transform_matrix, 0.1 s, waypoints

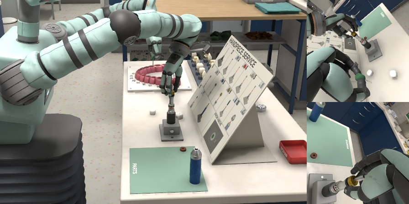R 497 -80 147, 0 0 -100, -67 -75 0, 23, tips 13 22 104, 20 58 106, 5 57 105. L 455 131 185, 0 0 -100, -34 94 0, 4, tips 15 -27 90, 16 -48 92, 5 -38 54. Base. Camera 367 -1280 642, 6 91 -40, 100 -6 0
right matrix: 0.745 -0.667 -0.004 0.497 -0.667 -0.745 0.003 -0.080 -0.005 0.001 -1.000 0.147; gripper: 0.023; thumb: 0.013 0.022 0.104; index: 0.020 0.058 0.106; middle: 0.005 0.057 0.105
left matrix: -0.940 -0.341 0.003 0.455 -0.341 0.940 -0.004 0.131 -0.002 -0.004 -1.000 0.185; gripper: 0.004; thumb: 0.015 -0.027 0.090; index: 0.016 -0.048 0.092; middle: 0.005 -0.038 0.054
base: 0.000 0.000 0.000

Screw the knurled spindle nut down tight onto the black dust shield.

right matrix: 0.973 -0.229 -0.003 0.497 -0.229 -0.973 -0.003 -0.081 -0.003 0.004 -1.000 0.148; thumb: 0.013 0.022 0.105; index: 0.020 0.058 0.105; middle: 0.006 0.057 0.106
left matrix: -0.937 -0.348 0.006 0.455 -0.348 0.937 -0.006 0.129 -0.004 -0.008 -1.000 0.185; gripper: 0.001; thumb: 0.015 -0.030 0.089; index: 0.016 -0.044 0.089; middle: 0.005 -0.037 0.055
